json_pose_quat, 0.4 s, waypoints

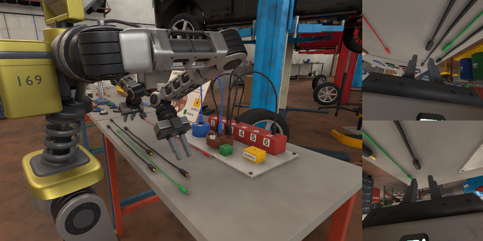R 276 -194 65, -9 -66 -75, 99 -16 2, 27. L 355 315 65, 10 66 -75, -99 13 -3, 27. Base. Camera -126 -638 355, 64 72 -28, 75 -67 -1
{"right": {"position": [0.276, -0.194, 0.065], "rotation": [0.238, 0.715, 0.602, -0.264], "gripper": 0.027}, "left": {"position": [0.355, 0.315, 0.065], "rotation": [0.275, -0.620, 0.699, 0.226], "gripper": 0.027}, "base": [0.000, 0.000, 0.000]}

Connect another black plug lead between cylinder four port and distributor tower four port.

{"right": {"position": [0.269, -0.194, 0.055], "rotation": [0.252, 0.698, 0.605, -0.288]}, "left": {"position": [0.348, 0.325, 0.055], "rotation": [0.290, -0.604, 0.699, 0.249]}}
